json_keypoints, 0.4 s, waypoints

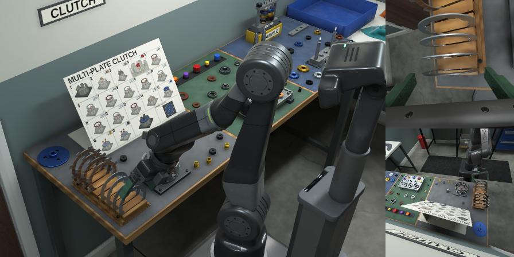R 360 114 960, 34 39 -86, 1 -91 -41, 110. Base. Camera -395 713 1945, 53 -58 -62, -73 -69 2
{"arm": {"points": [319.1, 67.5, 1062.4, 358.8, 173.5, 986.2, 360.7, 54.9, 933.0]}, "base": [0.0, 0.0, 0.000]}

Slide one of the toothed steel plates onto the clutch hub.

{"arm": {"points": [319.4, 86.3, 1027.8, 359.2, 189.9, 948.3, 361.1, 69.6, 898.9]}, "base": [0.0, -0.1, 0.000]}
